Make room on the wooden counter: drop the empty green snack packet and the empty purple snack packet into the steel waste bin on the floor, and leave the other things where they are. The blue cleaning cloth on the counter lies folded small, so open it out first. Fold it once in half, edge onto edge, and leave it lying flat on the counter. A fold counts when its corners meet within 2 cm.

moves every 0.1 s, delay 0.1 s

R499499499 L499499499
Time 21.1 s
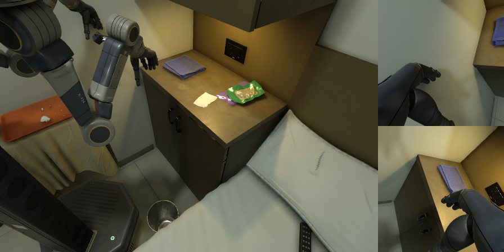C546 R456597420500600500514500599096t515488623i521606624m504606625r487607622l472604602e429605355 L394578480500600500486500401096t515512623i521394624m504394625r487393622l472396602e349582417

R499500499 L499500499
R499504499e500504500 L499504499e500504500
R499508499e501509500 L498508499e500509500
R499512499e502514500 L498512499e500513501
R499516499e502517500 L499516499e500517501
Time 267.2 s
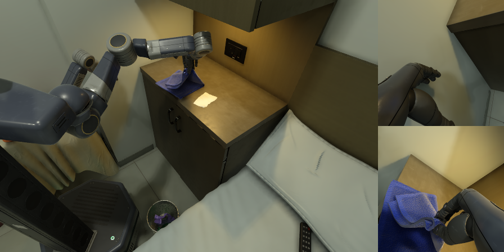C546 R502616468501598522467479592001t514537625i522553626m507553627r488547622l472549610e438575428 L393648480500600500487500401096t515512623i521394624m504394625r487393622l472396602e349653418

R519489514510514500500e503508502
R519492514510514500500
R520493514510515501500
R519495515510515501500
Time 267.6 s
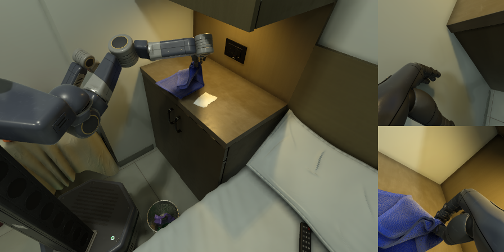C546 R511612475506593535488465593001t514538624i522553626m507554627r488547622l472549610e439577428 L393648480500600500487500401096t515512623i521394624m504394625r487393622l472396602e349653418

R519498515510515500500
R519501515510514500500
R519503515509514500500
R519506515509515500500e497507504
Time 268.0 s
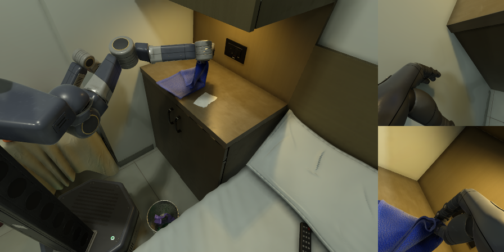C546 R520612482514588546509452587000t513538624i522553626m507554627r488547622l472549610e439580430 L393648480500600500487500401096t515512623i521394624m504394625r487393622l472396602e349653418

R519509516510515500500e497508504
R520512516510515500500e499512504
R522517517510514500500e502518504
R522522517508512500500e506522503
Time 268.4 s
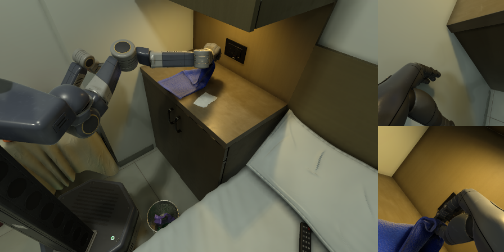C546 R530618491524580555528441575000t512539624i522553626m507555627r488547622l472549610e438585431 L393648480500600500487500401096t515512623i521394624m504394625r487393622l472396602e349653418

R522527516506510500500e511522500
R519529515504507499500
R516530513503503499500
R514530512
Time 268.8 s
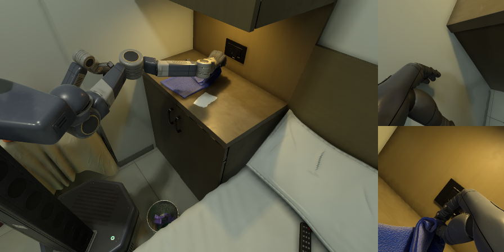C546 R539631498529577557535436568000t512539624i522553626m507555628r488547622l472549610e445595431 L393648480500600500487500401096t515512623i521394624m504394625r487393622l472396602e349653418

R513528510t508536481r500501500l500501500
R507517506500501500500t506526488i498486493m497491494r499506500l499505500
Rt504503497i499504498m498504497r499517502l498514501
Rt503487501i499514500m498513498r500518501l499520500
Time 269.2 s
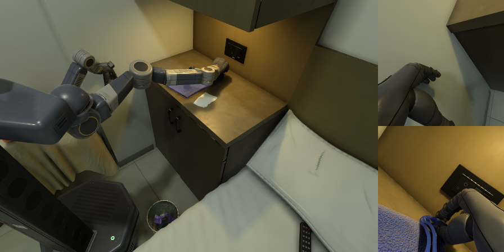C546 R543639501530577557536436568001t512540623i522555626m505556627r487553623l471554610e450602428 L394648480500600500487500401096t515512623i521394624m504394625r487393622l472396602e349653418

R499499499t504483501i499517500m499513499r500516499l501517500
Rt503482501i499514499m499512499r501510499
Rt502486501i500506500m500505500r500505499l502505499
Rt501488501i500500499m500501500
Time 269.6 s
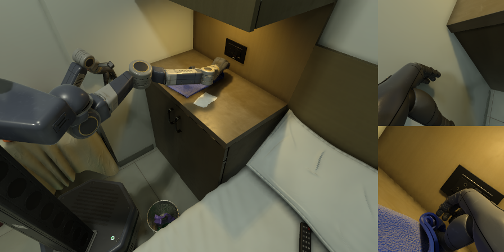C546 R543639501530577557536436568029t516527623i521571625m504571625r487570622l472571610e450602428 L393648480500600500487500401096t515512623i521394624m504394625r487393622l472396602e349653418

Rt500489501i500498500
Rm500499500
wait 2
R497487498499500500500t500490501i500502500m500501500r500501500l500501500e500491501
R494474497497500501500t499489502e495483503
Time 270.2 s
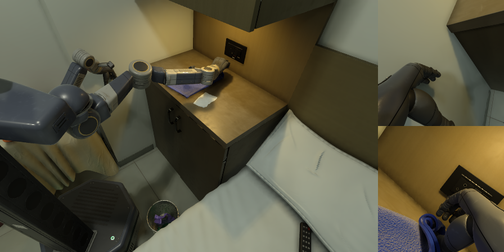C546 R543638501530577557536436568031t516524623i521569625m504570625r487570622l473572609e450600428 L393648480500600500487500401096t515512623i521394624m504394625r487393622l472396602e348653418

R483474493493500503500e484479508
R472483488488500506500t500502500e475479511
R468489486486500508500t500507499i500499500m500499500r500498500l500498500e474482510
R468493485486500508500t501518497i500494499m500496499r500495500l500495500e475483507
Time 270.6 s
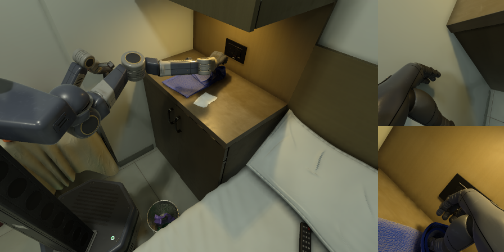C546 R535630497525585546540448575040t515515625i521571625m504571625r487571622l473573609e440591432 L393648480500600500487500401096t515512623i521394624m504394625r487393622l472396602e348653418

R469495485485500508500t500505500i500499500m500501500r500501500l500501500
R469496485485500508500t500507499i500497500m500498500r500496500l500496500
R468495485485500508500t499497501i500503501m500502501r500503500l500503500
R468496486485500508500m500501500
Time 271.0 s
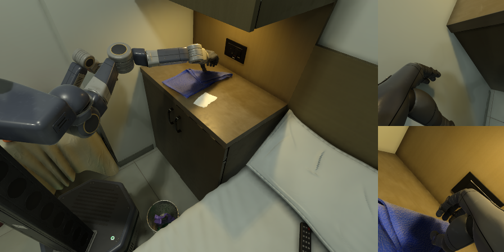C546 R521629490514595526545470584028t515526624i521568625m504569625r487568622l473570609e429586434 L393648480500600500487500401096t515512623i521394624m504394625r487393622l472396602e349653418

R469496486485500508500
R471496487486500508500e488494501
R482497492491499505500
R493498497
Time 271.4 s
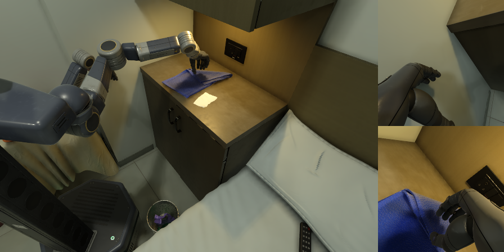C546 R508628483503600506547494588032t515524624i521570626m504570625r487571622l473573609e423583435 L393648480500600500487500401096t515512623i521394624m504394625r487393622l472396602e349653418

R499499499500500500500
hold
R501501499500499500500
R511511498500495500500
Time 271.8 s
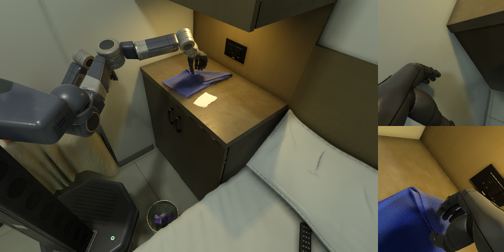C546 R508628483503600505547495588032t515524624i521570626m504570625r487571622l473573609e424583435 L394648480500600500487500401096t515512623i521394624m504394625r487393622l472396602e349653418

R522522497500491500500
R525527496500491500500
R520525497501493500500
R510517498501496500500e517507495
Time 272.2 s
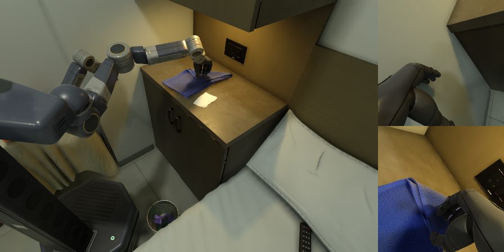C546 R517637482502600504536495593032t515524624i521570626m504570625r487571622l473573609e437589433 L394648480500600500487500401096t515512623i521394624m504394625r487393622l472396602e349653418

R502510499
R498504499
hold
hold
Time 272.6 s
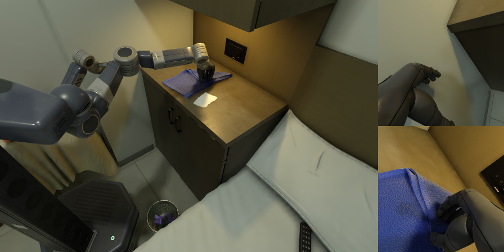C546 R519641482502600505534495594032t515524624i521571626m504570625r487571622l473573609e438590432 L393648480500600500487500401096t515512623i521394624m504394625r487393622l472396602e348653418

Rt500504500i500495500m500497500r500495500l500496500
Rt500505500i500494500m500496500r500494500l500495500
Ri500494500m500496500r500494500l500495500
Rt500505500i500493499m500496500r500494500l500495500
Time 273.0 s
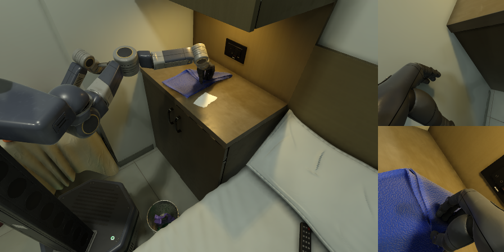C546 R519642482502600505534495594025t515527624i521566626m504567625r487566622l473568609e438590432 L393648480500600500487500401096t515512623i521394624m504394625r487393622l472396602e349653418

Ri500493499m500496500r500494500l500495500
Rt500504500i500494500m500496501r500494499l500495500
Rt500505500i500495500m500496501r500493499l500495500
Rt500505500i500494500m500495500r501494500l500495500
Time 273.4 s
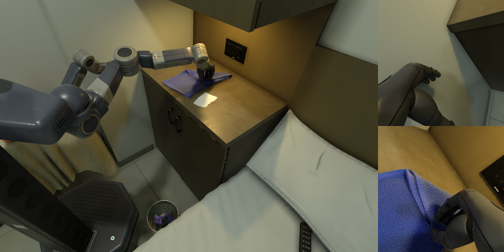C546 R519642482502600505534494594017t515530625i521561626m504563626r487559622l472562609e438590432 L393648480500600500487500401096t515512623i521394624m504394625r487393622l472396602e349653418

R499500499t500506500i500493500m500494500r501495500l500495500
Rt500507499i500493499m500494499r500495500l500495500
Rt500508499i500491499m500494499r500494500l500495500
Rt500505499i500491498m500493499r500494500l500495500
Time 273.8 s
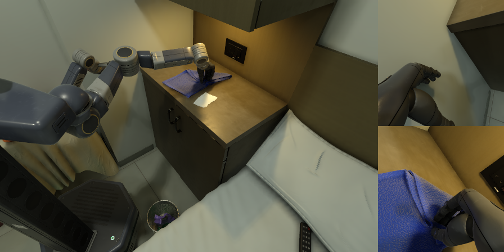C546 R519641482502600505534494594009t515533625i521556627m504558626r487553622l472556609e438590432 L393648480500600500487500401096t515512623i521394624m504394625r487393622l472396602e349653418

Rt500503499i500491498r500494499l500495500
Ri499496499m500494500l500495500
Rm500493499
Rm500493499
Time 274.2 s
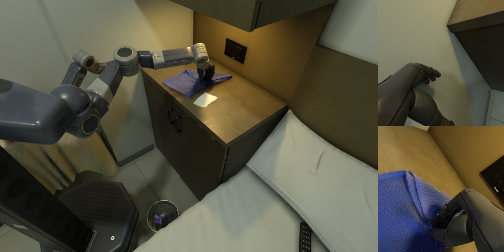C546 R519641482502600505534494594007t515531625i521553626m504554627r487548622l472550609e438590432 L393648480500600500487500401096t515512623i521394624m504394625r487393622l472396602e349653418

Rt501512497i500493497m500496497l501499500
Rt502526491i499485494m501492495
Rt504539482i498478490m501489493
Rt505540480i497477489m501487494
hold
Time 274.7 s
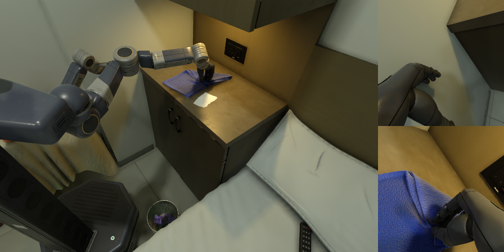C546 R519641482502600505534494594002t515535625i521551626m503553626r487547621l473549609e438590432 L393648480500600500487500401096t515512623i521394624m504394625r487393622l472396602e349653418

Rt505539480
Ri497476488
Rt505540480m504489494
hold
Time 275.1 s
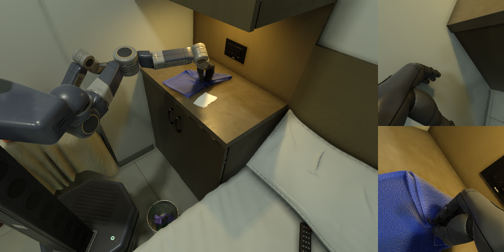C546 R519641482502600505534494594000t516536625i522551626m502551626r487547621l473549609e438590432 L393648480500600500487500401096t515512623i521394624m504394625r487393622l472396602e349653418

R500500499m503488494
R501491504
R503481509
R504474511
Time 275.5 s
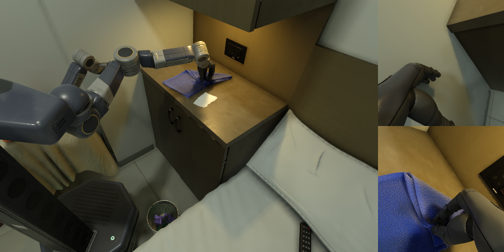C546 R520638484501600505534495594000t516536625i522551626m509552626r487547621l473549609e440589432 L394648480500600500487500401096t515512623i521394624m504394625r487393622l472396602e349653418

R503474510
R501482506
hold
hold
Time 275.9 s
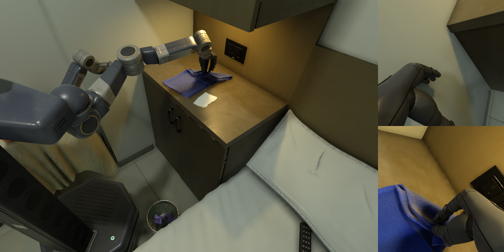C546 R521630487502600505534495594000t516536625i522551626m509552626r487547621l473549609e443587430 L393648480500600500487500401096t515512623i521394624m504394625r487393622l472396602e349653418

hold
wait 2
R498499500
hold
hold
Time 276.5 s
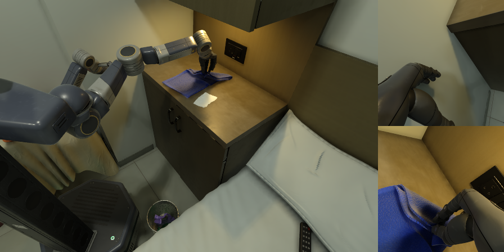C546 R521631488502600505534495594000t516536625i522551626m509552626r487547621l473549609e443587430 L393648480500600500487500401096t515512623i521394624m504394625r487393622l472396602e349653418

hold
R496508493
R494517486
R493521484e488503506
